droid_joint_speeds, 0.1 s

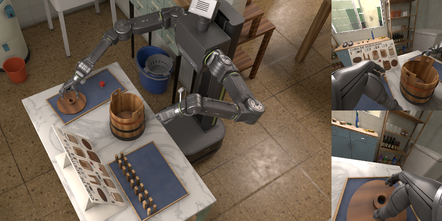R joints 85 20 -104 45 70 -41 77, 763 -172 62, 18 33 -92, 87 -49 0, 67, tips 13 0 104, 20 77 105, 5 83 105, -8 34 55, -18 32 50. L joints 111 84 -91 112 104 -60 41, 482 298 291, 1 -54 -84, -100 -2 0, 61, tips 13 11 103, 13 -89 104, 5 -36 63, -9 -34 55, -18 -33 50. Torso joints 658. Base. Camera 1010 1063 1637, -34 -47 -82, -85 52 6

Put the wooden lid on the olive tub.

[-0.02, 0.01, 0.00, -0.01, 0.00, 0.02, -0.01, 0.28, 0.001, 0.021, 0.000, 0.000, -0.020, 0.000, 0.000, -0.015, 0.000, 0.000, 0.000, 0.000, 0.000, 0.000, 0.000, 0.00, 0.00, 0.00, 0.00, 0.00, 0.00, 0.00, 0.25, 0.000, 0.000, 0.000, 0.000, 0.000, 0.000, 0.000, 0.000, 0.000, 0.000, 0.000, 0.000, 0.000, 0.000, 0.000, 0.000, 0.000, 0.000, 0.00]
